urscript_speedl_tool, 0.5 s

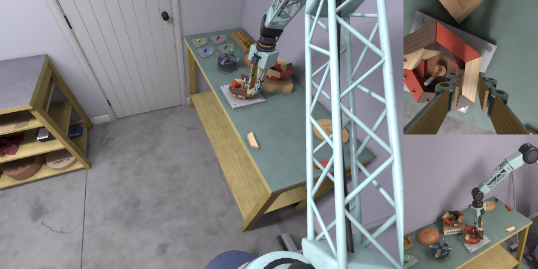R 296 698 890, -3 100 -1, 54 1 -84, 29. Base. Camera 796, 0 78 62, 100 0 0

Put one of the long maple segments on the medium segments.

speedl(in_tool([-0.002, 0.001, -0.026, 0.01, 0.01, 0.00]), a=5)
rq_move(191)
set_base([0.000, 0.000, 0.000])
